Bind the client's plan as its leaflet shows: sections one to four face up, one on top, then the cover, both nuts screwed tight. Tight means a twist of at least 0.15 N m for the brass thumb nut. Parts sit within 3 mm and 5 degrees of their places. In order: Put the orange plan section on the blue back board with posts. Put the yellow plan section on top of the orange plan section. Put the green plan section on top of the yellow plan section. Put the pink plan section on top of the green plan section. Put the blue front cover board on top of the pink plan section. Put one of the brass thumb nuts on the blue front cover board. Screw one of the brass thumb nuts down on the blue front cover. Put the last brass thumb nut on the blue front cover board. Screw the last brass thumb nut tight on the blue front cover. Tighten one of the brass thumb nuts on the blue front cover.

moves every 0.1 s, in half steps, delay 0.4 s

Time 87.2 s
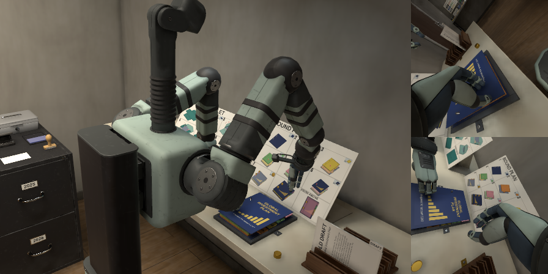C524 R577663528491599496521506598019t513524604i518555606m503555605r490555602e548560475 L530702552500600500422500562024t513479605i518443605m503443605r489441602e504588565

L500498557502492498500
L476498529500492498500t491494499
L456500494500494498500
L451498463502494500500t499499500
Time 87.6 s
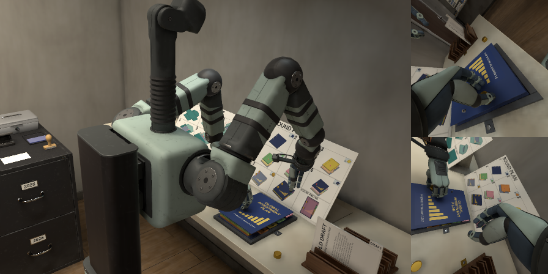C524 R577663527490599496521506598019t513524604i518555606m503555605r490555602e548560475 L538702560499600500418499558030t521485605i518442605m503442605r489442602e504590567

L452500439500494502500
L469500433500494502500i501510499
L491500444500494502500m501509498
L522500475500494500500i500501500r501507499
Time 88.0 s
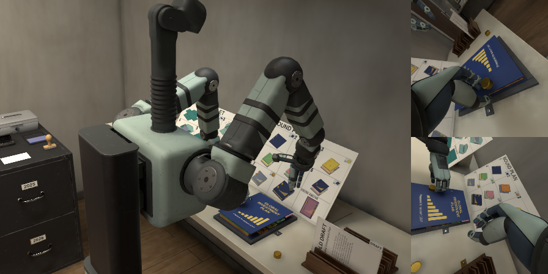C524 R578664528490599496521506598019t513524604i518555606m503555605r490555602e548560475 L534702562501600500415501553029t512479604i517434606m503440605r489441602e502589569

L544500506500492500500m500501500r500502499
L545500538500492502500r500501500
L535500557500494500500
L510498560500494498500
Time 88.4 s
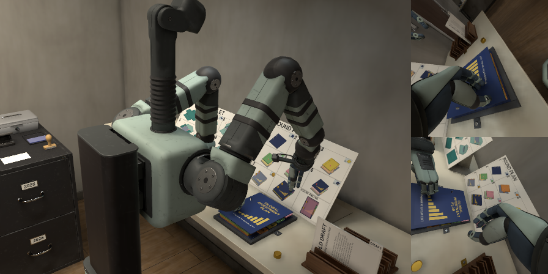C524 R577663527491599496521506598019t513524604i518555606m503555605r490555602e548560475 L532702552500600500413500549023t512479604i518443605m503443605r489441602e504588564

L490498557502492498500t492499500
L474498527500492498500t491495499
L459500490500494500500
L458498454502494500500t499499500
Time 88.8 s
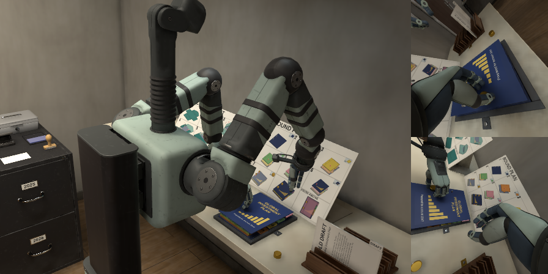C524 R577663527490599496521506598019t513524604i518555606m503555605r490555602e548560475 L538702560499600500410500544029t521484605i518443605m503443605r489442602e504589567

L461498430500494502500
L477500428500494502500i501510499
L500500443500494502500
L525500477500494500500i500501500
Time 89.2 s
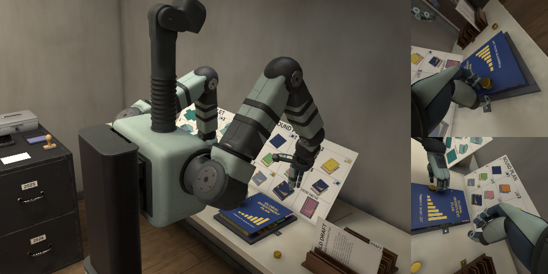C524 R578664528490599495521507598019t513524604i518555606m503555605r490555602e548560475 L533702562501600500408501539029t512479604i517434606m503442605r489442602e502588568

L541500512500494500500e515502480
L538500544500492500500i500499500
L524500562500492500500
L500498563500492500500
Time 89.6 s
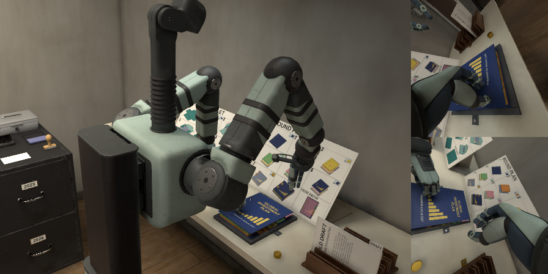C524 R577663527491599496521506598019t513524604i518555606m503555605r490555602e548560475 L533702551500600500406500535024t512479604i518443605m503442605r489442602e505587563

L482498556502492498500
L469498522500494498500t491494499
L458500482500494500500t498498499
L465498449500494500500
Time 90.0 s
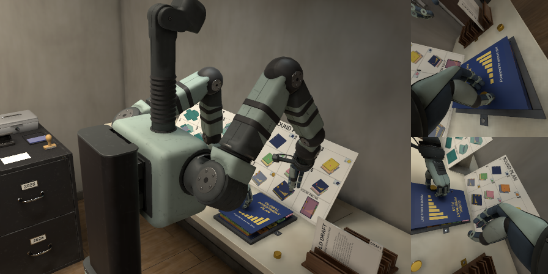C524 R577663527490599496521506598019t513524604i518555606m503555605r490555602e548560475 L538702561499600500404499529029t520484605i518442605m503442605r489442602e504588565

L474500426500494502500t501500500
L490500426500494502500i501511499
L508500445500494502500m502509498
L527498479500494500500i500501500
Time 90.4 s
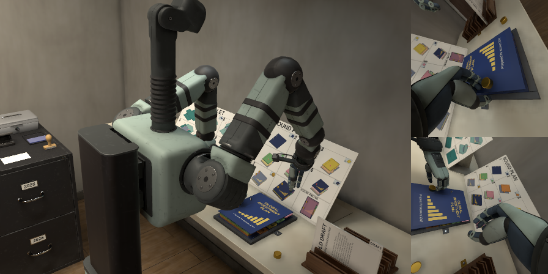C524 R578664528490599495521507598019t513524604i518555606m503555605r490555602e548560475 L533702561501600500403501524029t512479604i517433606m503441605r489442602e503587567

L538498519500494500500m500501500
L531502551500492500500m500499500
L515502567500492500500i500499500
L492498561500492500500t499500500
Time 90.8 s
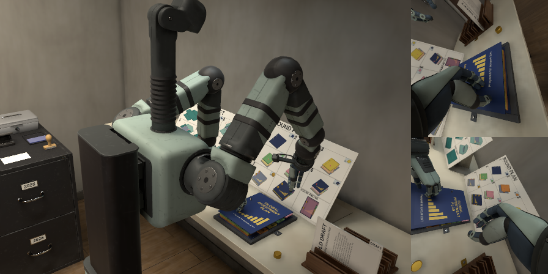C524 R577663527491599496521506598019t513524604i518555606m503555605r490555602e548560475 L534702551500600500402500519023t513479604i518444605m504443605r489442602e507586559

L475496551502492498500
L466498515500494498500t491495499
L462500483500494500500t498498500
L475498478
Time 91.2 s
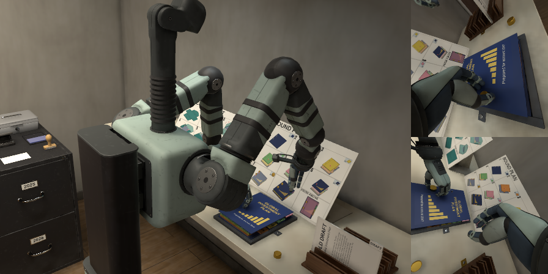C524 R577663527490599496521506598019t513524604i518555606m503555605r490555602e548560475 L538702561499600500401499514029t520484605i518442605m503442605r489442602e505587563

hold
Li501509499
Li501511499
Li501513498
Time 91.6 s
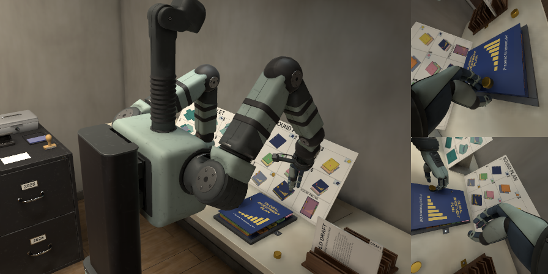C524 R578664528490599496521506598019t513524604i518555606m503555605r490555602e548560475 L533702563500600501400500509028t512479605i517435606m503442605r489442602e503586566

L490500470i501514498
L488500442500498502500i501516497
L494500426500496502500i502518497
L507502432498494502500i501517497m501506499
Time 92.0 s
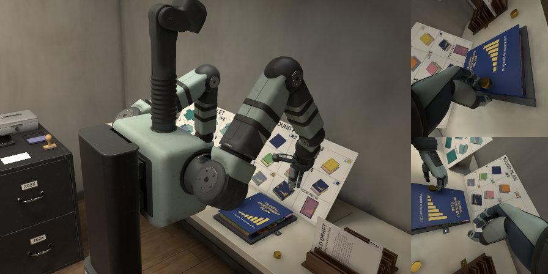C524 R577664528490599496521506598019t513524604i518555606m503555605r490555602e548560475 L533702563501600501400501509028t512479605i516434606m503442605r489442602e503586566

L523502463498494502500i501500500m501509499e513500476
L535500507500494500500i500493502m500503500r501505499e498500502
L531498543500492500500i499492502m500501500r500501499e489500519
L513500564500492500500i499495501m500499500
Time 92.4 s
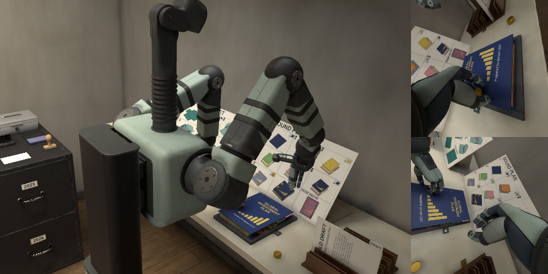C524 R577664528490599496521506598019t513524604i518555606m503555605r490555602e548560475 L534702552500600500400500506021t512479605i518450604m503440605r489438603e507585558

L491500563500494500500r500499500
L472498557502494500500i500499500
L465498532502492498500
L461500489500492500500t496497499
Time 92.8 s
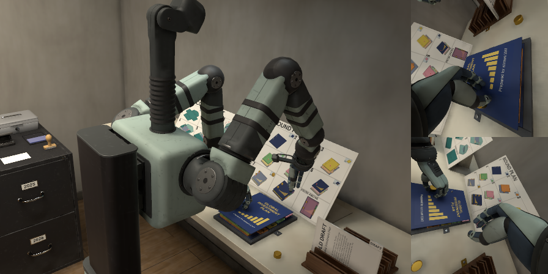C524 R577664528490599496521506598019t513524604i518555606m503555605r490555602e548560475 L539702557500600499400500500024t516480605i518443605m503443605r489442602e505585561

L472500454500494500500t499499500
L489498430500494500500
L505500420498494502500i501508499e529498449
L520500430498496502500t501500500i501511499e522498461
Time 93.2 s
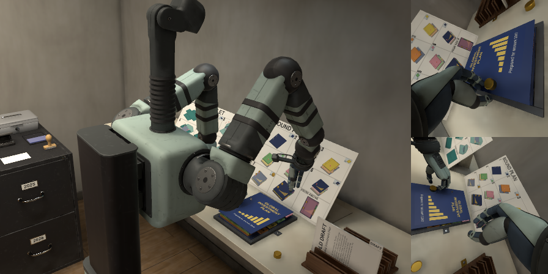C524 R577664528490599496521506598019t513524604i518555606m503555605r490555602e548560475 L533702564500600500400500495026t512479605i518440606m504442605r489442602e502585566

L527500465500494502500i500503500m501508498r501504500e511502481
L533500513500494500500e502502500
L524500548498494500500i500499500m500501500e491504521
L505500567500492500500m500499500e481504538
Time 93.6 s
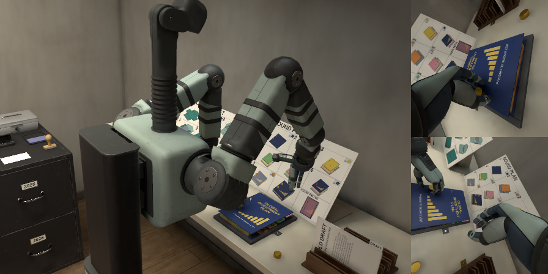C524 R577664528490599496521506598019t513524604i518555606m503555605r490555602e548560475 L535702552500600500401500490025t512479605i518443605m503440606r489438603e507584558

L481500562500492500500i500499500e476502543
L465498550502492500500t495499499
L460498525502494498500t491496499
L464498483500494500500t495497499
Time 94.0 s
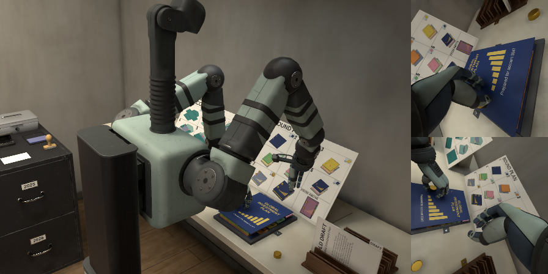C524 R577664528490599496521506598019t513524604i518555606m503555605r490555602e548560475 L539702558500600499401500485025t517480605i518443605m504443605r489442602e505585561

L480498453500494500500t499499500
L500498429500494500500
L516500424498494502500t501500500i501508499e537500438
L529500435498494502500i501511498m501505499e524504457
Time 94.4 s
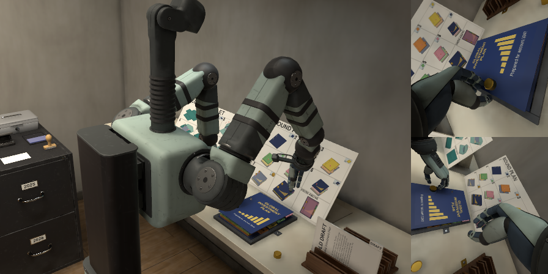C524 R577664528490599496521506598019t513524604i518555606m503555605r490555602e548560475 L533702563500600500402500480026t512479604i518440606m504442605r489442602e502585565

L532500470500494502500i500504499m501509498r501503499e510506487
L530500514500494500500i501500500m500503499r501505499
L515500551500492500500i500498500r500501499
L495502568500492500500m500499500
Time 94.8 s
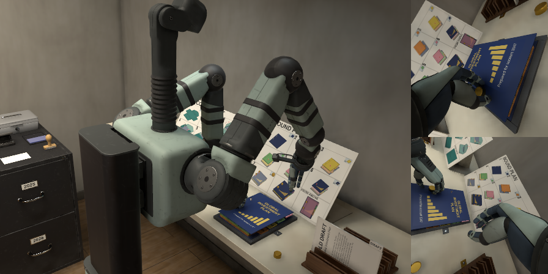C524 R577664528490599496521506598019t513524604i518555606m503555605r490555602e548560475 L536702552500600500403500475025t512479604i518443605m503440605r489438603e508584555

L474500559500494500500
L458496545502494498500
L457496518502492498500
L465498477500492500500t496497500r500500501
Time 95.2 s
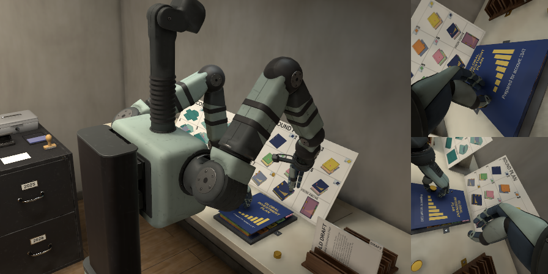C524 R577664528490599496521506598019t513524604i518555606m503555605r490555602e548560475 L540702559500600499405499469025t517480605i518442605m503443605r489442602e506585560

L489498448500494500500t499499500
L511498431500494500500i500502500e536504442
L530500427498494500500e530510456
L541500437496494501500i501512499m501502500e517514480
